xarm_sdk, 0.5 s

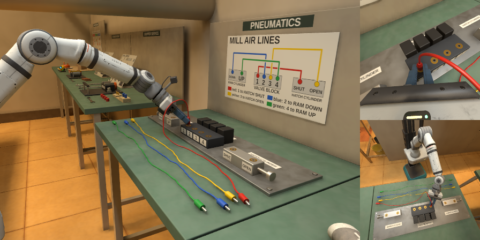R 810 -176 71, 56 -48 -68, -66 -75 -1, 14. Camera 101 -917 362, 65 71 -27, 74 -67 1
arm.set_servo_cartesian([809.8, -176.4, 71.3, -179.1, -47.4, -41.9])
arm.set_gripper_position(105)

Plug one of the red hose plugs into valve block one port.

arm.set_servo_cartesian([810.3, -176.8, 54.4, -179.3, -45.5, -41.6])
arm.set_gripper_position(0)
